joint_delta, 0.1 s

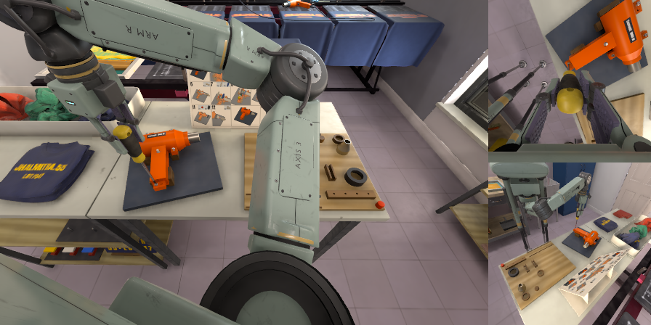R joints -5 110 -65 104 -64 108 25, 428 374 247, 2 0 -100, 100 4 2, 31. Torso joints 611. Base. Head 20 50. Camera 228 26 536, 60 22 -77, 34 -94 0

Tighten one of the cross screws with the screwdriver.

R503495508506498501215491 T499 B500500500
